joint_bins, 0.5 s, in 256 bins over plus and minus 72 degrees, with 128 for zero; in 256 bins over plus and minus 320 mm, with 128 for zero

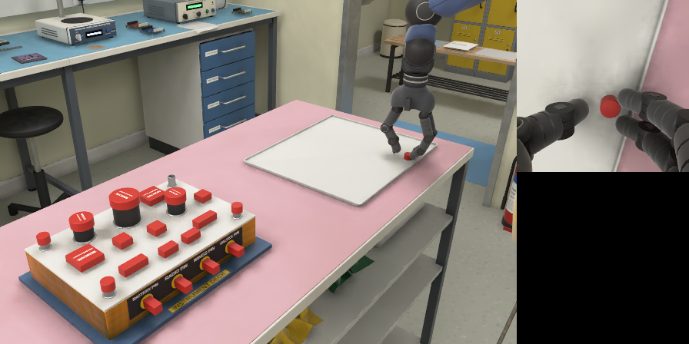R joints 89 77 -122 103 -59 -7 -72, 557 -633 34, -1 0 -100, -99 -11 1, 28, tips 0 -26 176, 15 24 178, -15 25 178. Torso joints 901. Base. Camera 108 608 616, 54 -70 -46, -79 -61 0

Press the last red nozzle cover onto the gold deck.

127 125 129 125 128 129 128 47 128 128 128 128 128 128 128 128 128 128 128 128 128
